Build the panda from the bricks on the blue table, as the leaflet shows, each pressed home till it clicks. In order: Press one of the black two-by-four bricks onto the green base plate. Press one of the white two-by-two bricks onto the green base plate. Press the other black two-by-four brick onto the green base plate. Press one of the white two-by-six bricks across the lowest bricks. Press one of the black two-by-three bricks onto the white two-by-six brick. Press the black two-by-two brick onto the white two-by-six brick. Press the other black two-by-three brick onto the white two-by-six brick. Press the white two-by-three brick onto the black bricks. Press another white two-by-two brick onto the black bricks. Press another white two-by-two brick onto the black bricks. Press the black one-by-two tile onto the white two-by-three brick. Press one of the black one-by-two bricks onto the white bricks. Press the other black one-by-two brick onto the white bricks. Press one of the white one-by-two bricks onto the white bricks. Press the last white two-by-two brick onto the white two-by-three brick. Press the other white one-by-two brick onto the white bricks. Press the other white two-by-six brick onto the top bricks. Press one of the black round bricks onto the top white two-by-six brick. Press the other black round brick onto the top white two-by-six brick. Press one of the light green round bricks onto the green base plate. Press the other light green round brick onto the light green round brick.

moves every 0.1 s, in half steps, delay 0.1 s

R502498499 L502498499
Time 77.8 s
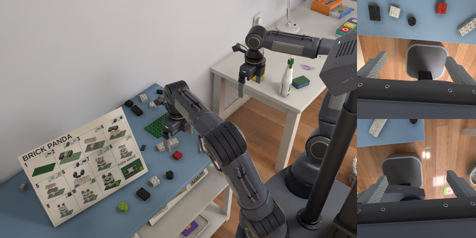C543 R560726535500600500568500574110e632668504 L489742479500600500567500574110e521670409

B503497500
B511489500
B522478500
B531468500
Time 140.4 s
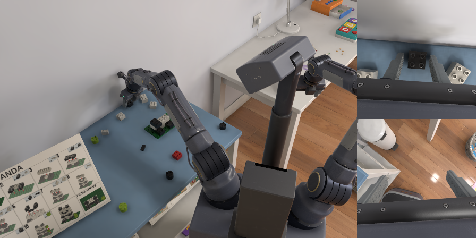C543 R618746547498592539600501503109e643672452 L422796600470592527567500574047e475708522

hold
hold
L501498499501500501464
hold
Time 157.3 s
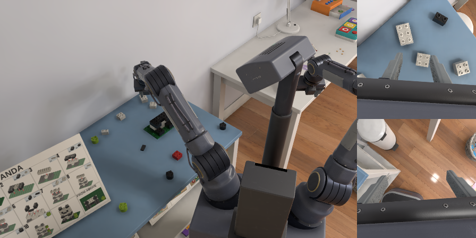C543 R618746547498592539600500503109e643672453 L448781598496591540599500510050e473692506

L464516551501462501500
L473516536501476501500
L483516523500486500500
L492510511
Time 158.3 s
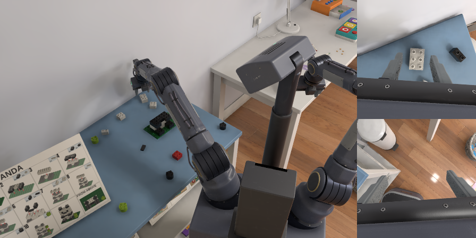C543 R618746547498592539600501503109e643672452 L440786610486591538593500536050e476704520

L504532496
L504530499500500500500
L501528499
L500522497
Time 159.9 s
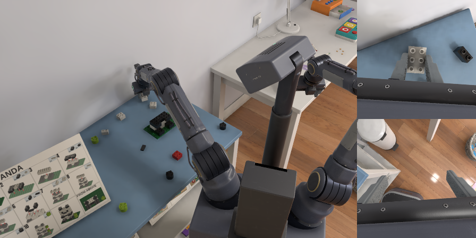C543 R618746548498592539600501503109e643672452 L441789608484591538592500540030e478702520

L536430423500478500500
L546446399499474499500
L553464387499474499500e538418422
L554474382499476499500
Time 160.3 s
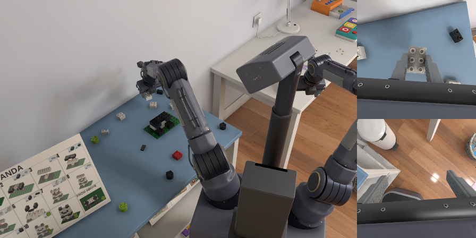C543 R618746547498592539600501503109e643672452 L448778592478591535585500553030e484688510

L554480379500476500500
L554484382499476501500
L553488389497476500500
L545494406499480499500
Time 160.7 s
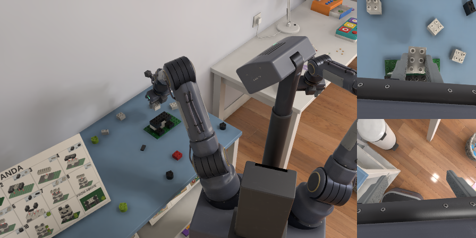C543 R618746547498592539600501503109e643672453 L460775568472591531575500566030e491674492

L529502433499486499500
L517508460
L508506480499496501500
hold
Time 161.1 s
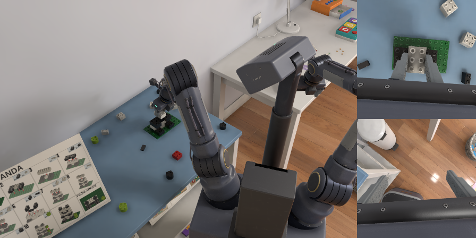C543 R618746547498592539600501503109e643672453 L465775556471591528569500572030e492670481

L501498499500500500500
hold
hold
L499508499
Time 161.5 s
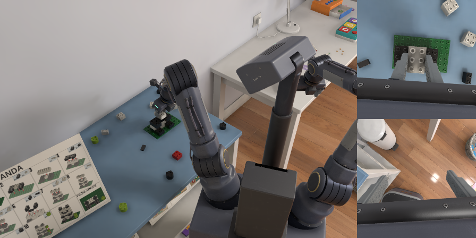C543 R618746547498592539600501503109e643672453 L465775556470591528569500573030e492670481

L499516499500502500500
L500516497
L501508496
L501504499
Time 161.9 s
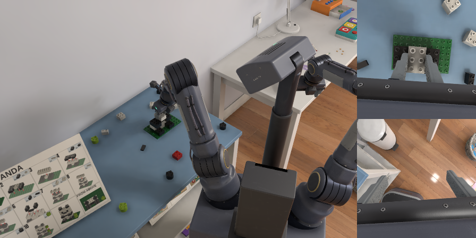C543 R618746547498592539600501503109e643672453 L465778556471591528569500572030e492670483

hold
hold
L499502499
L499510499
L499518499
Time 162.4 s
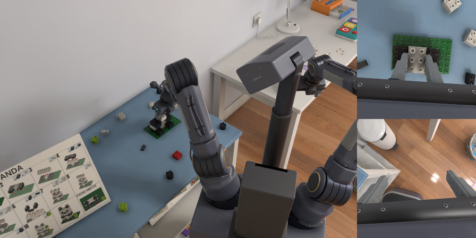C543 R618746547498592539600501503109e643672453 L465779556471591528569500572030e493670484

L500518497
hold
hold
L500506497
L500500497499500499510
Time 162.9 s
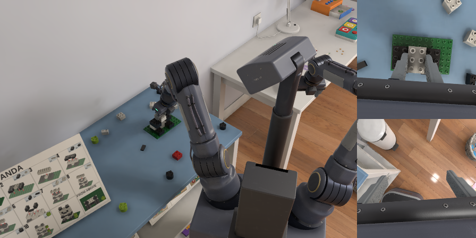C543 R618746547498592539600501503109e643672453 L465780556470591528569500572030e493671485

L500498497
L500498497500500500500
hold
L501496499
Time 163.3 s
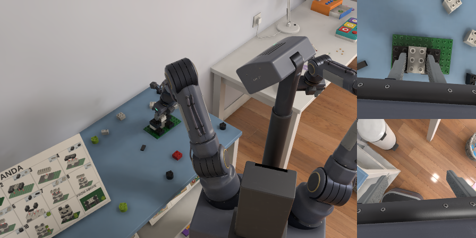C543 R618746547498592539600501503109e643672453 L465780556470591528569500572040e493671485

L501484499
L499470501
L494462514499492496500
L490464533496482490503
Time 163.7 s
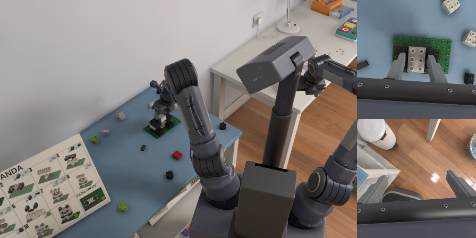C543 R618746547498592539600501503109e643672453 L465776556471591528569500572040e492670482

L483484551494470483500
L478508565491458477505
L472524582489452475500
L471534592487452473503
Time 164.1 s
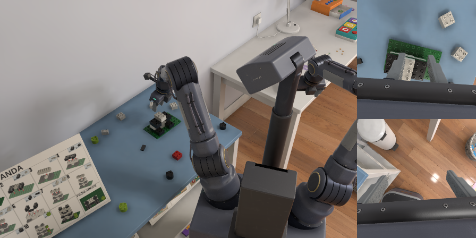C543 R618746547498592539600501503109e643672453 L462773566476595519553497585045e493673492

L472538594489452472500
L475536585491452475500
L478532574493460479500
L485528558496472484500
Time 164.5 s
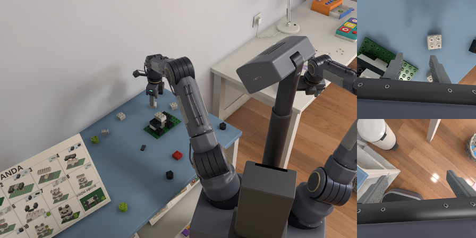C543 R618746547498592539600501503109e643672452 L456781585492600503520498598048e490691517

L488524541499482490500
L493518524501490496500
L496508510501496499500
hold
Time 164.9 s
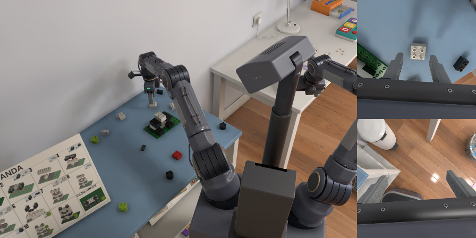C543 R618746547498592539600501503109e643672452 L453787594500600500505500600048e487705527

hold
hold
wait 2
L503496497
hold
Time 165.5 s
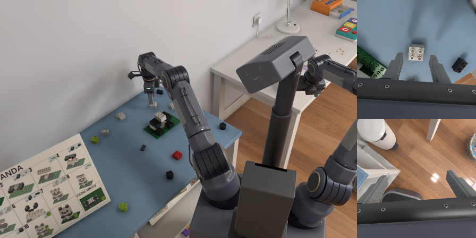C543 R618746547498592539600501503109e643672452 L453787595500600500504500600048e486706527

hold
L501498499
hold
L501500499
L503510497
L503522497
L503530497
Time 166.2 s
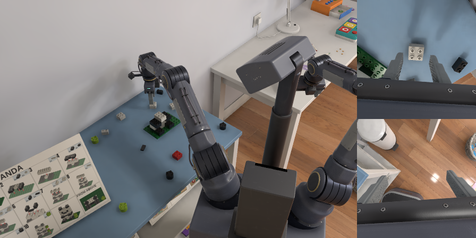C543 R618746547498592539600501503109e643672452 L453788595500600500504500600048e487706527

L503532497
L503528497
L501522499
L501510499
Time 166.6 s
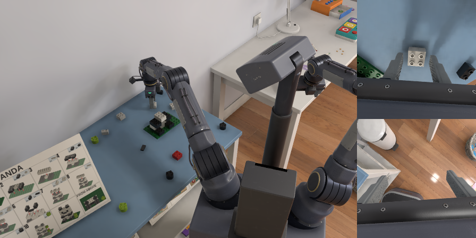C543 R618746547498592539600501503109e643672452 L454795595500600500504500600048e486709529

L501502499500500500460
L501498499500500500460
L500498497500500500460
hold
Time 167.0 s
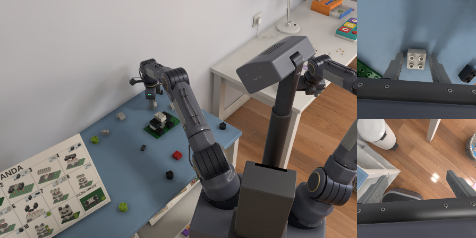C543 R618746547498592539600501503109e643672452 L454797595500600500504500600048e486710529

L501496499500500500460
L501496499501500501469
L501494499
L501482496500496500500
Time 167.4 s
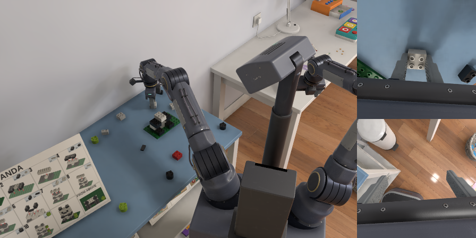C543 R618746547498592539600501503109e643672452 L454797595500600500504500600030e486709529

L503468491500494500500
L504452473500486500500
L505440449500476500500
L508430426500462500500
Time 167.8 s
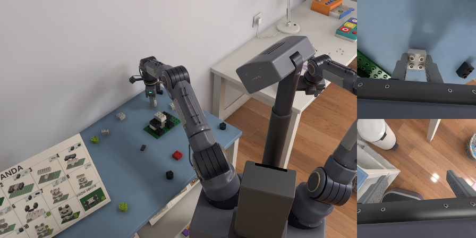C543 R618746548498592539600501503109e643672452 L454790591500600500497500600030e488701524

L511430409500450500500
L513432398499448499500
L513436395497450500500
L512442397497448500500
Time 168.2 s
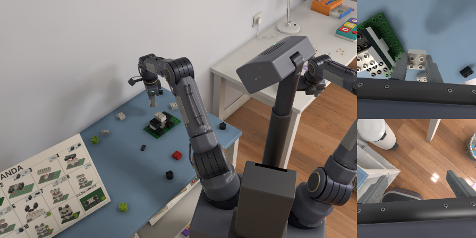C543 R618746547498592539600501503109e643672452 L456777576500600501468499595030e491687512

L512454402499446499500
L509478414499450499500
L507502433499460501500
L504518462499478501500
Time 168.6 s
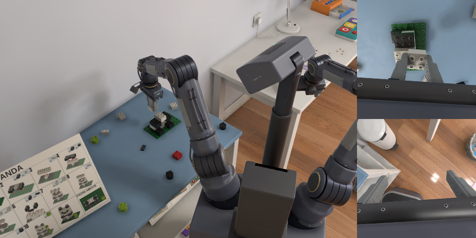C543 R618746547498592539600501503109e643672453 L458768556500600500435500576030e493674495

L503524486500492500500
L500516497
hold
L501498499500500500500
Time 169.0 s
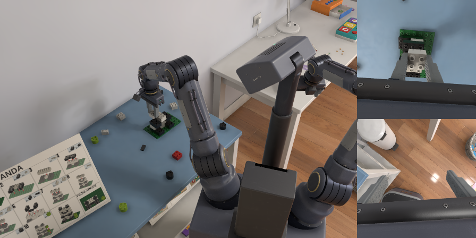C543 R618746547498592539600501503109e643672453 L459773551500600500428500569030e493674493

hold
hold
L500504497
L500510497
L500518497
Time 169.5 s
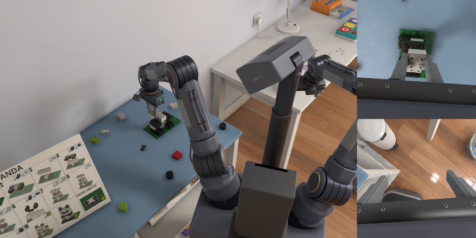C543 R618746547498592539600501503109e643672453 L459773551500600500428500569030e493674493

L500522497
L500520497
L501516499
L503512500
